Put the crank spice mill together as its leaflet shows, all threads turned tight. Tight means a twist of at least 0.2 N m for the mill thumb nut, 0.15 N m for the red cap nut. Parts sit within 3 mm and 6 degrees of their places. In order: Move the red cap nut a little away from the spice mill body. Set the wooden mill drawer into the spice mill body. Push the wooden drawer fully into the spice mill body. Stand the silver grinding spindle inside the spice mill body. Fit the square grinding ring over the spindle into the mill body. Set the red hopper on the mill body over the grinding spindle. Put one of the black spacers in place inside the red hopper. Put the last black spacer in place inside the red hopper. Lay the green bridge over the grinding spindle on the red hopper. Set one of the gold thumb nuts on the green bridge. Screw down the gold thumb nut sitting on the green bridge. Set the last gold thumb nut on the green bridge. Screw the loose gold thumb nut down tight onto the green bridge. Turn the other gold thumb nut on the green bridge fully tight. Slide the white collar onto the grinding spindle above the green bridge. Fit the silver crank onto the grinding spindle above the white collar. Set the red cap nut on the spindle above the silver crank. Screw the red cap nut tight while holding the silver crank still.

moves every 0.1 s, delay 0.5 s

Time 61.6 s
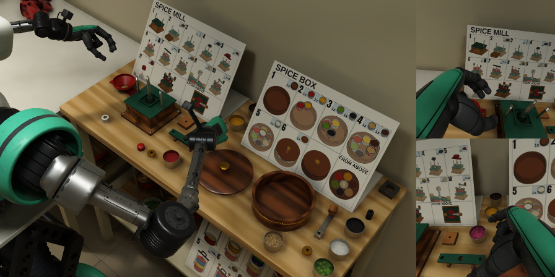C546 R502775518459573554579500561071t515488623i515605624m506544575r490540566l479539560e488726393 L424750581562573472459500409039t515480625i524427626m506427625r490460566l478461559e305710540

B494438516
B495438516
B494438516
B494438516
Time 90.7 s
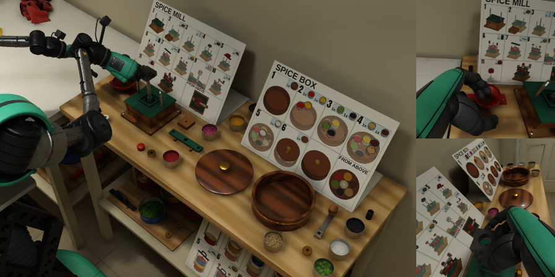C546 R452757571547569554574502433021t514527624i515581625m506545562r490543556l478541551e425736480 L409775594560573468453500412039t515480625i524427626m506427625r490460566l478461559e290720562

R499527500500500496500e494498504
R499524500501500496500e494498504
R499519499e495499504
R499514499500500499500e496498503
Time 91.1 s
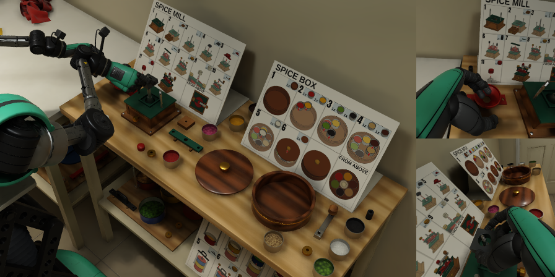C546 R452767571551566555574498433021t514527624i515581625m506545562r490543556l478541551e426735480 L409775594560573468453500412039t515480625i524427626m506427625r490460566l478461559e290720562

R500509500e497497503
R500505500e499497502
hold
hold
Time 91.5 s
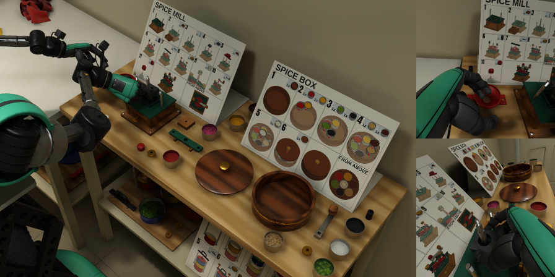C546 R453778571555563555574494433021t514527624i515581625m506545562r490543556l478541551e424734482 L409775594560573468453500412039t515480625i524427626m506427625r490460566l478461559e290720562

hold
R499500499
R499501499501499500500
R499502500
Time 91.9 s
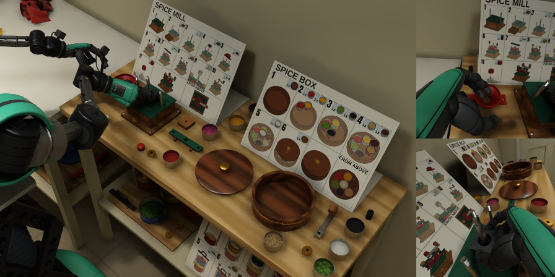C546 R452781571555563555574494433021t514527624i515581625m506545562r490543556l478541551e423733483 L409775594560573468453500412039t515480625i524427626m506427625r490460566l478461559e290720562

R499502500
R499502500
R499502499
R497501499
R495500499
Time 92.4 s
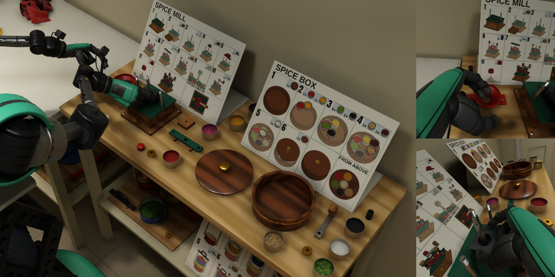C546 R452781571555563555574494433021t514527624i515581625m506545562r490543556l478541551e423734482 L409775594560573468453500412039t515480625i524427626m506427625r490460566l478461559e290720562

R496501500500500501500
R498501500500500503500
R500502500499500505500
R500501500499500507500e508498499
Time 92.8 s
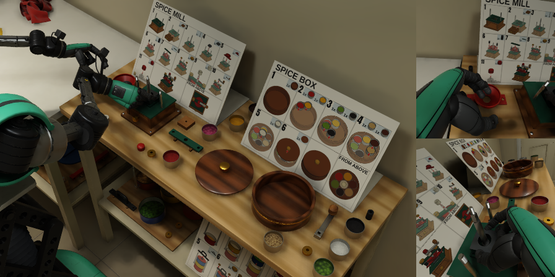C546 R452783571555562556574494433021t514527624i515581625m506545562r490543556l478541551e423734482 L409775594560573468453500412039t515480625i524427626m506427625r490460566l478461559e290720562

R501502500499500507500
R502501499500500507500e510496498
R501501499500500505500
hold
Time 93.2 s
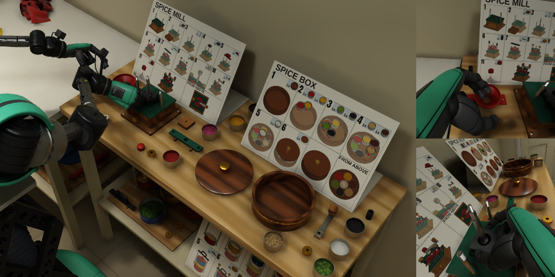C546 R451783571554563556574495433021t515528624i515582626m506545562r490543556l478541551e423734482 L410775594560573468453500412039t515480625i524427626m506427625r490460566l478461559e290720562

hold
R500500500
hold
hold
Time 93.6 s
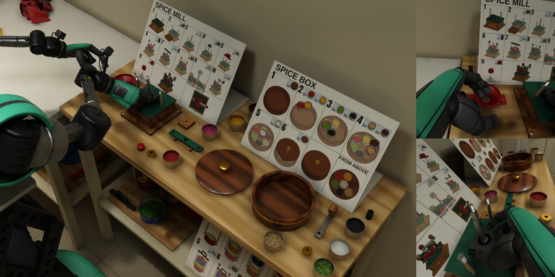C546 R452784571547569555575502433021t515527624i515582626m506545562r490543556l478541551e426733482 L409775594560573468453500412039t515480625i524427626m506427625r490460566l478461559e290720562

Rt502518495i501482498
Rt500501500i500500501
Rt500499500i500501500
Rt500499500i500501500
Rt500498500i500501500
Rt500498500i500502500
Rt500487500i500507500m500499504r500498504l500500502
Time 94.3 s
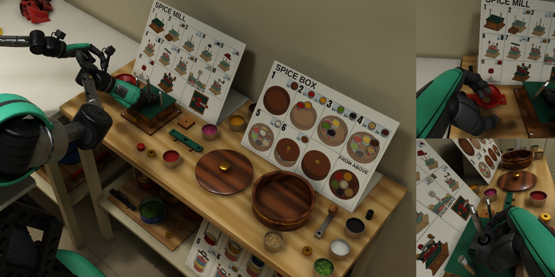C546 R452784571547569555575503433021t515527624i515582626m506545562r490543556l478541551e426733482 L409775594560573468453500412039t515480625i524427626m506427625r490460566l478461559e290720562

Rt500485500m500498507l500499503
Rt500488500i500503499m500499508r500498507l501498506
Rt500495500i500499499m500500507r500500504
Ri500497500m500500505r500500504l500500503
Ri500496500l500500502
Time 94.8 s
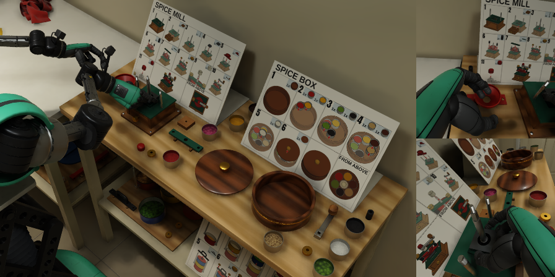C546 R452784571547569555574503433027t515524624i515586626m506545562r490543556l478541551e426733482 L409775594560573468453500412039t515480625i524427626m506427625r490460566l478461559e290720562

Rt501497500i500496500r500500502l500500502
Ri500496500
Rr500499501
Rt501496500r500499501
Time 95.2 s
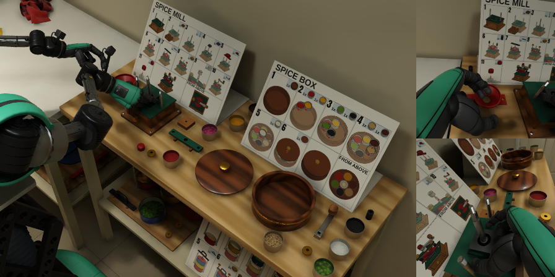C546 R452784571547569555574503433040t515512624i515590625m506544572r490541563l479539557e426733482 L409775594560573468453500412039t515480625i524427626m506427625r490460566l478461559e290720562

hold
Rt501495500
Lt500503501i499495501m500504498
Lt500513502i497485502m499517487
Rt501495500 Lt500524500i496475500m499529467
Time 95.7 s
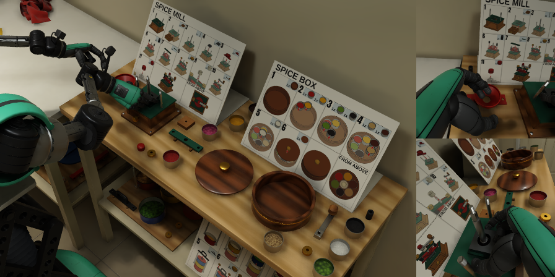C546 R452784571547569555575503433037t515511624i515584625m506543574r490540566l478539559e426733482 L409775594560573468453500412039t515480625i524427626m506427625r490460566l478461559e290720562

Lt500526498i493475497m500523459
Rt501494500 Lt500519497i494484496m501511466
Lm501502485
Li499498499m500501494
Lm500500497
Rt501494500
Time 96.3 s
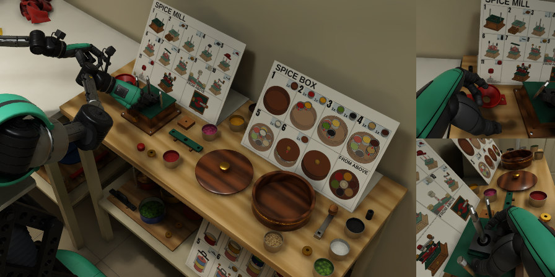C546 R452785571547569555575503433038t515511624i515584625m506543574r490540566l478539559e426733482 L409775594560573468453500412059t515503625i519402626m505455593r490460566l478461559e290720562

hold
hold
hold
Rt501494500
hold
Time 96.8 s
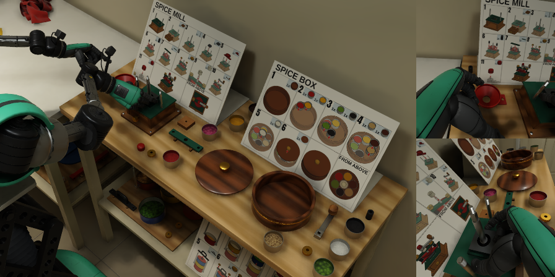C546 R452785570547569555574503433039t515510625i515584625m506543574r490540566l478539559e426733482 L410775593560573468453500412070t515512623i515397625m506457575r490460566l478461559e290720562

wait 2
R498498498t501493500 L503502503502503501500
R498494495 L506505507503507503500
R497487493e514499494 L510507511504512504500
R495480491500499500500t500496499e519496493 L513508513505514505500
R496475485500495500500 L514509514506515506500
R498475478499491500500t500501499 L514510513507515506500
R504483473496487502500t499504500 L513510512507516506500
R507492472493484503500t499505500 L514510512506516506500
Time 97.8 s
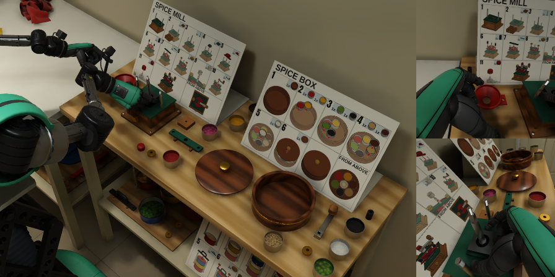C546 R452784569547569555575503433040t516508625i515584625m506543574r490540566l478539559e428734481 L410776595558575467449501414070t515512623i515397625m506457575r490460566l478461559e292720563

R510498473491483504500 L514509512506516506500
R509500474490483504500 L514510512506515505500
R510500475489482504500e529490467 L514510513506515505500
R510500475490482503500e528487466 L514510512506515505500
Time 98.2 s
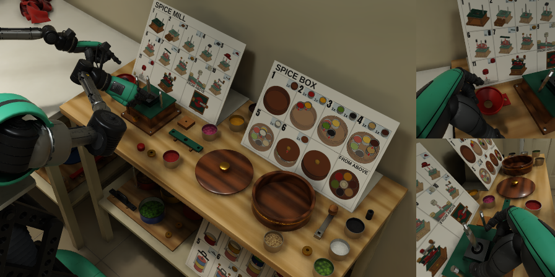C546 R450775564543569558579503438044t516505624i515584625m506543574r490540566l478539559e438733475 L415780600545581462433502426070t515512623i515397625m506457575r490460566l478461559e303720566

R513500476491481502500 L512508510506513505500
R514500476492481502500 L509507507505510504500
R517500478494480501500 L505503504503506503500
R519500480497480500500
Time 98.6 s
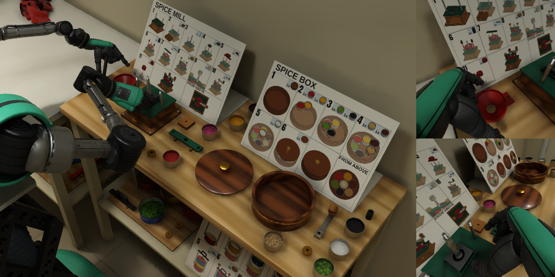C546 R452773552524579557592501460039t515509624i515584625m506543574r490540566l478539559e454732457 L421784605528587460417502445070t515512623i515397625m506457575r490460566l478461559e321724566

R522501481499480499500
R523501483501479500500
R525501485503479500500e511479457
R527501487505480501500
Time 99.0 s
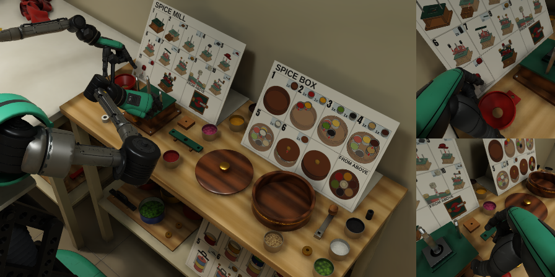C546 R456774544509585552598501482039t515509624i515584625m506543574r490540566l478539559e461728446 L425787609518591462409500459070t515512623i515397625m506457575r490460566l478461559e334723564

R529501489507481502500
R530501491508481503500
R530501491509481504500
R528501492509482505500
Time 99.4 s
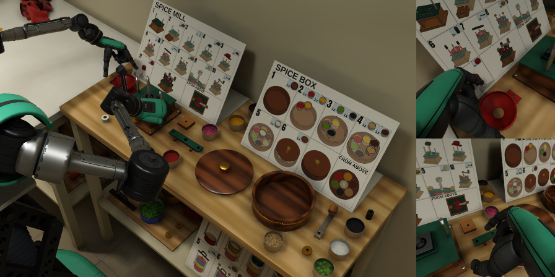C546 R465774535493586550599500514039t515509624i515584625m506543574r490540566l478539559e468719425 L425787609516591462408500461070t515512623i515397625m506457575r490460566l478461559e336723564

R525501493508485505500
R520500496507489504500
R513500498504494502500
hold
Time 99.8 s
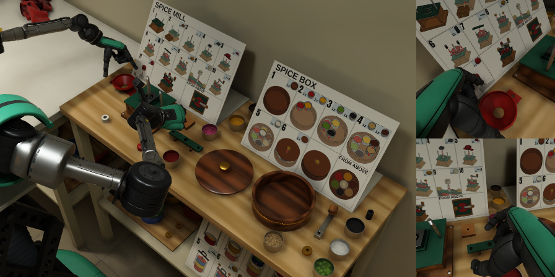C546 R474775532479582553593500537039t515510624i515584625m506543574r490540566l478539559e469714415 L425788609516591463408500461070t515512623i515397625m506457575r490460566l478461559e336723564

hold
hold
hold
hold
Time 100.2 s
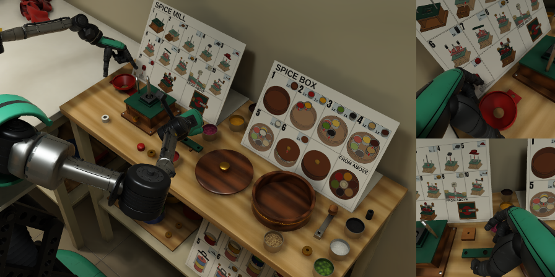C546 R483775529462574556583500556039t515510624i515584625m506543574r490540566l478539559e470708410 L425788609516591463408500461070t515512623i515397625m506457575r490460566l478461559e336723564

hold
hold
hold
hold
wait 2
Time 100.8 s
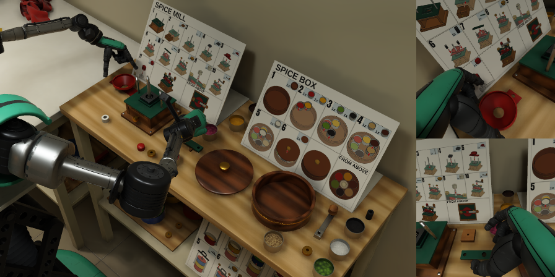C546 R484775529461573556582500557039t515510624i515584625m506543574r490540566l478539559e470708411 L425788609516591463408500461070t515512623i515397625m506457575r490460566l478461559e336723564

hold
R500499500
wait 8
L501507498
L502514497
L503518495
L503516495
L502514495
L502512495
L501507497
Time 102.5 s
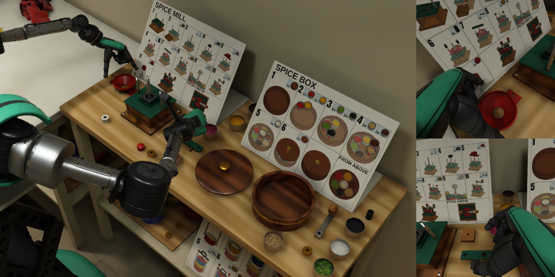C546 R484775529461573556582500557039t515510624i515584625m506543574r490540566l478539559e470708411 L426789608516591462408500461070t515512623i515397625m506457575r490460566l478461559e336723564

L500503498
hold
Lt500493502i499503501
Lt500488501i499508500
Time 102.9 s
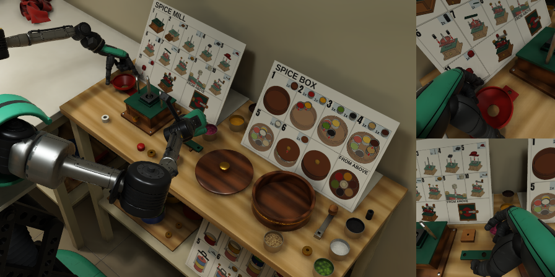C546 R484775529461573556582500557039t515510624i515584625m506543574r490540566l478539559e470708411 L427796606516591462408500461070t515512623i515397625m506457575r490460566l478461559e340726561

Lt500486501i500512500
Lt500494500i500506500
Lt500491501i500508502m500500498r500500499
Lt501473501i501525502m500500497r500500497l501499498
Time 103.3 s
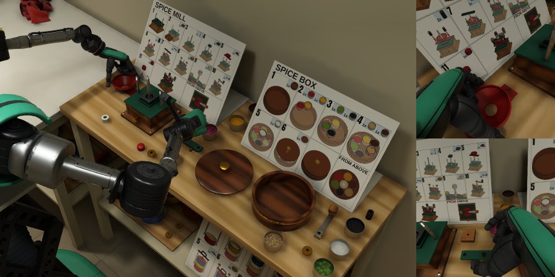C546 R484775529461573556582500557039t515510624i515584625m506543574r490540566l478539559e470708411 L427797606516591463408500461070t515512623i515398625m506457575r490460566l478461559e340726561

Lt502457497i503542497m500500497
Lt502457496i503543496m500500497r500500497l501499497
L500499500t503456494i504543494m500500497r500500497
L500494500m500500497l500500498
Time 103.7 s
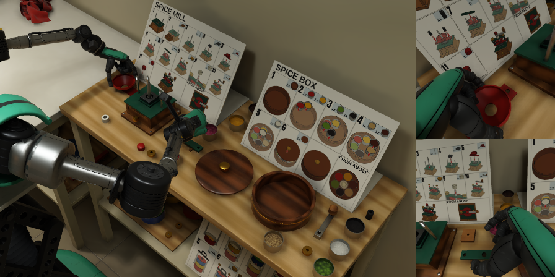C546 R484775529461573556582500557039t515510624i515584625m506543574r490540566l478539559e470708411 L427797606516591463408500461055t515501624i515406625m506457575r490460566l478461559e340726561

L500488500m500500497r500500497l500500498
L500484501
L500484501m500500497r500499497l500499498
L500490500e494494504
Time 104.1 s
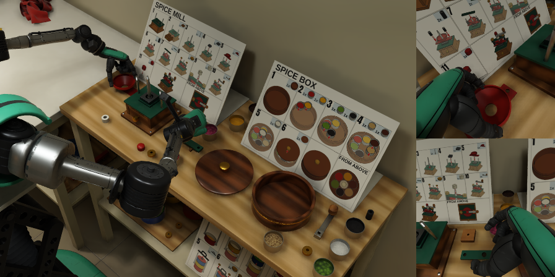C546 R484775529461573556582500557039t515510624i515584625m506543574r490540566l478539559e470708411 L427797606516591463408500461052t515499625i514408626m506457571r490460562l479460556e340726561

Lm500500497r500499498l500499498
hold
L500499500
Lm500499499r500499499l500499499
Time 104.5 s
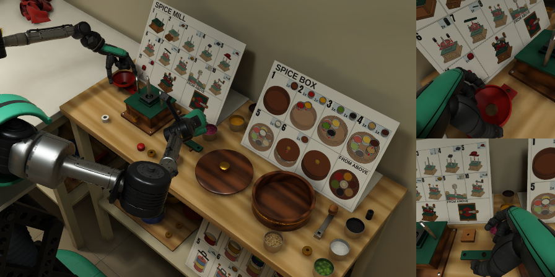C546 R484775529461573556582500557039t515510624i515584625m506543574r490540566l478539559e470708411 L427792606516591463408500461051t515499625i516408626m506457567r490460559l479460554e337725563

L500492500
L501480499
L501465499501500499500m500499499r499498499
L502453497
L502446497
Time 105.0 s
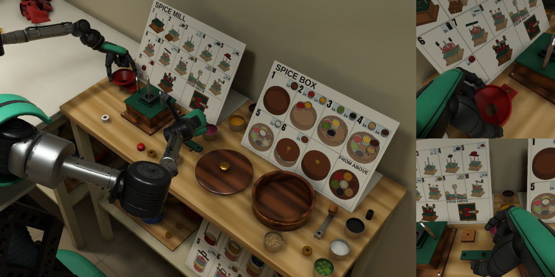C546 R484775529461573556582500557039t515510624i515584625m506543574r490540566l478539559e470708411 L427791606516591463408500461051t515499625i516408626m506457564r490459557l478459552e336724563

L503443496500501500500e488476511
L506445493e492476509
L510448487500501500500e496477508
L517457477e500483505
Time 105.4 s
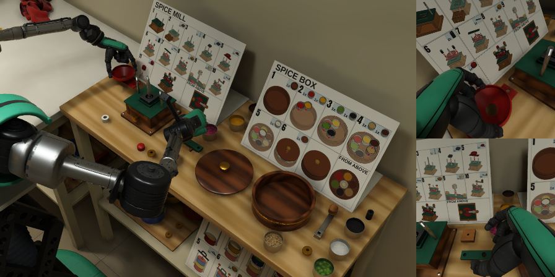C546 R484775529461573556582500557039t515510624i515584625m506543574r490540566l478539559e470708411 L427782606516592463408500461052t515499625i516408626m506455563r490457556l478458551e330720566

L524469467500501500500
L530482460
L533493456500501500500
L533500455
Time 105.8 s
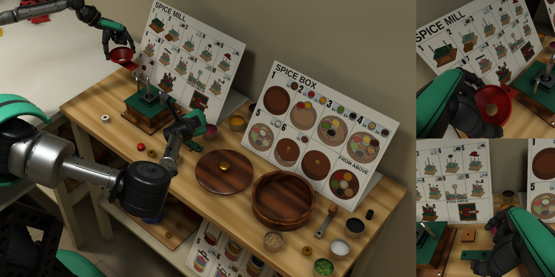C546 R484775529461573556582500557039t515510624i515584625m506543574r490540566l478539559e470708411 L429760603516592464408501461052t515499625i516408626m506455562r490457556l478458551e326711570

L533502455501501499500
L530502459t504456494
L525501465e520498496
L517501477
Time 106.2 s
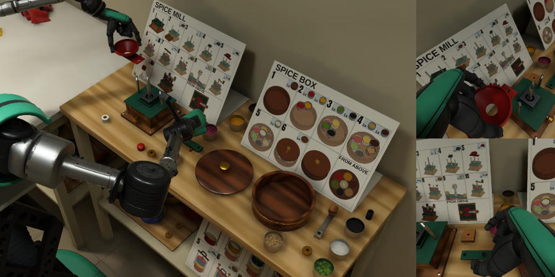C546 R484775529461573556582500557039t515510624i515584625m506543574r490540566l478539559e470708411 L438749590515592464408500462052t515499625i516408626m506455562r490457556l478458551e330709570

L508500489
hold
hold
hold
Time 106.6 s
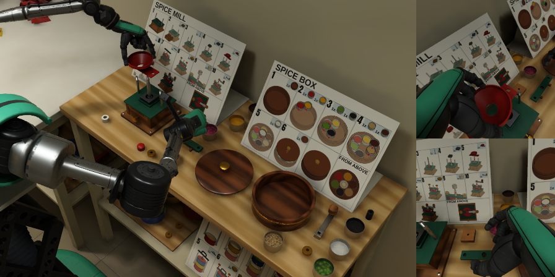C546 R484775529461573556582500557039t515510624i515584625m506543574r490540566l478539559e470708411 L450750575515592465407501463052t516499625i516408626m506455562r490457556l478458551e336710569

hold
L499501501
L499503502499501501500
L498505503499501502500
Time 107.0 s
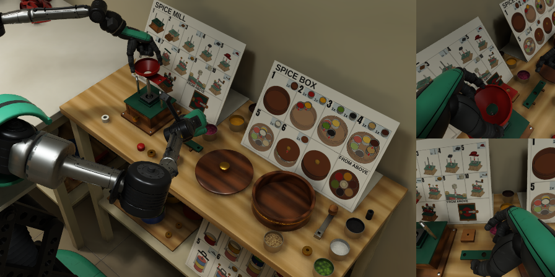C546 R484775529461573556582500557039t515510624i515584625m506543574r490540566l478539559e470708411 L454751569515592465407501463052t517499625i516408626m506455562r490457556l478458551e340709568

L499506502
L498514501
L499521500
L499521500
